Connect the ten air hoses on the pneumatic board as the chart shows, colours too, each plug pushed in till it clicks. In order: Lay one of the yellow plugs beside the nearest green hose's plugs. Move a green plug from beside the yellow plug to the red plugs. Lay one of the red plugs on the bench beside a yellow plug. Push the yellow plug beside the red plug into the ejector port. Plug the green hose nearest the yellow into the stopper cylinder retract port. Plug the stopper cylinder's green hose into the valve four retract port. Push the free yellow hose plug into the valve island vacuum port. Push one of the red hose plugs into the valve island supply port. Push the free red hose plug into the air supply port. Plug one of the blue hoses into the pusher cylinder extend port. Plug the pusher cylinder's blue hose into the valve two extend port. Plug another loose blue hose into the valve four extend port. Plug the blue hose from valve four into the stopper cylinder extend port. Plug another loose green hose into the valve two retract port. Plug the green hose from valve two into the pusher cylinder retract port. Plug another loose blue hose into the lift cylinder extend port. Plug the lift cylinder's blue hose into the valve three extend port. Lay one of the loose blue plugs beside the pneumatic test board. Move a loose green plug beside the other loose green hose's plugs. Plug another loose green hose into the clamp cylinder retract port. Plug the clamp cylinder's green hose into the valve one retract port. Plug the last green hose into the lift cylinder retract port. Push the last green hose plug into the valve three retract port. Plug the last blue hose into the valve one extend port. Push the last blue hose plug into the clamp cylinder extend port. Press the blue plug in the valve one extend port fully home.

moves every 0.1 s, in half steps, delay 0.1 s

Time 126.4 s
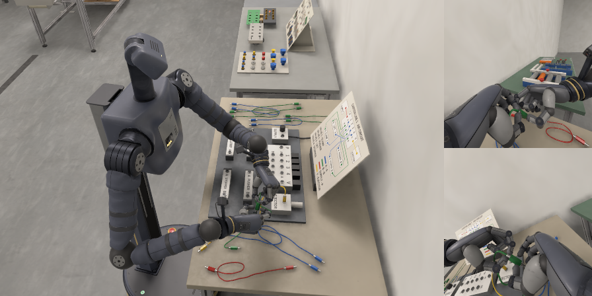C541 R517760468534536587593501463011t518528606i518563608m507544565r490542557l478541552e401769429 L517756469470579446436525572000t517463606i519444608m507455563r490458556l478458551e495760582

Rt500501500m499500506r500499503l501499503 Lr500500502
R499500498t499500500i500501500m499499505r500500502l501498503
R495494486r500500502l501499503
R487488470m500500502e488490484
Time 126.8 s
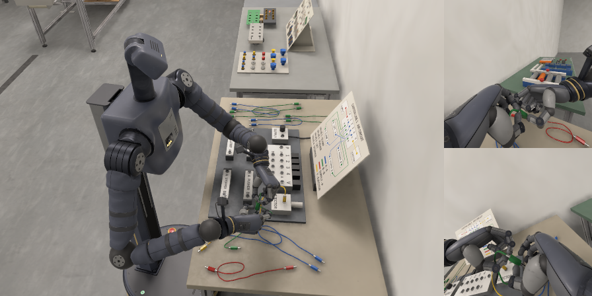C541 R517760468534536587593501463011t518528606i518566608m506544572r490541562l479539556e401769429 L517756469470579446436525572000t517463606i519444608m507456565r490458558l478459553e495760582

R477480447499496498500r500500502l500500502e479478469
R471478432496490498500r500500502 L497500502
R475492451485474494500 L489500516506504498500
R485514484476458488500 L479500531511508494500
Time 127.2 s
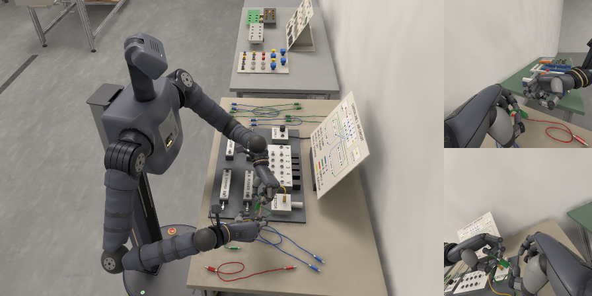C541 R511756456530538587595498468012t517528606i518566608m506543574r490541565l479539559e397764422 L517756470470579447436525573000t517463606i519444608m507456565r490458558l478459553e495760582

R491526504474450482500 L467500553516514491500
R491530512473448481500r500500501 L454504572519520488500t501497499i501504498m500500501
R491530512471448479500 L445504582522524486500t501496498m499500500r500500499
R490532510473448478500 L437504586522526483500t501495498i501505498m500500499r500499498l500500499
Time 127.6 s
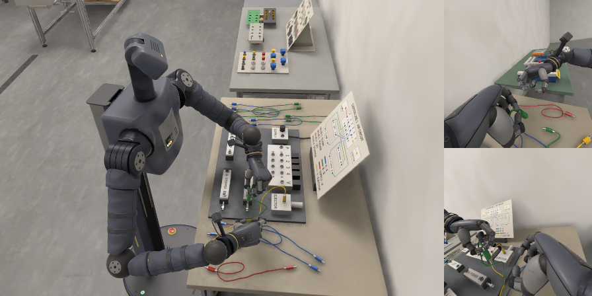C541 R508762457504554584598483506012t517528606i518566608m506544574r490541566l479539559e404760416 L509757483472587460447520582000t518463606i519445608m507456565r490458558l478459553e496758590

R490536510473450481500 L437504588523528480500i501505497
R492538509471450482500 L437506588523528480500t501494497i501506497m500499498l500499499
R492540506470450480500 L437506588520530480500t501493497
R491540504468450481500 L438514587519530478500r500500499l501499499
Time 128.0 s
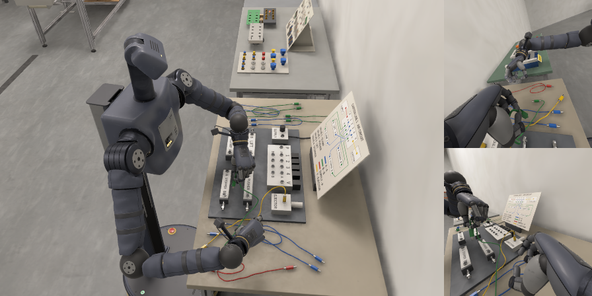C541 R505771458483571569585475547012t517528606i518566608m506544574r490541566l479539559e415759415 L495758502480596480467513593000t518463606i519445608m506455563r490457557l478458552e497752605

R488538504468450481500 L448544574517524482500
R486536505468450481500 L460574556512518486500
R488534507469452483500 L475588534507512492500t501494497
R488532507469452483500 L488584517503506498500t500497498i500504498
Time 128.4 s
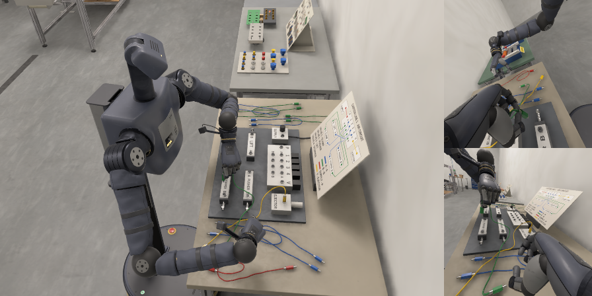C541 R502780458473587542557479580012t517528606i518566608m506544574r490541566l479539559e425757414 L485770517490599492483506598000t518462606i519445608m506455563r490457556l478458551e490749619

R486536508468450481500 L496568505502502499500t500497499i500503499m500501501r500500501l500501501
R483540508470452480500 L498548501m500501502
R485554507475456481500 L498524501r500501502l500501502
R488568507482464483500 Lm500500502
